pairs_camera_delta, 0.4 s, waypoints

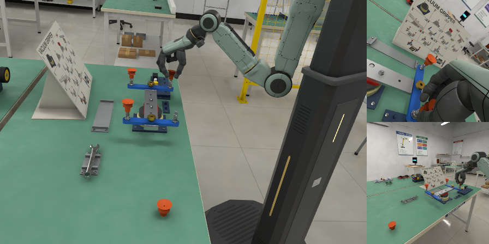R -51 -197 1315, -11 83 55, -97 -21 12, 21, tips 20 34 149, 30 69 149, 8 80 151, -14 51 68. Base. Camera 1432, 11 -87 -48

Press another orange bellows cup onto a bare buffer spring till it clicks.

position x=+0 y=+0 z=+0 grip=+32 thumb thumb_x=+0 thumb_y=-15 thumb_z=+0 index index_x=+0 index_y=+23 index_z=+1 middle middle_x=+1 middle_y=+15 middle_z=-1 ring ring_x=+0 ring_y=-3 ring_z=+11 | base forward=+0 left=+0 turn_left=+0.0
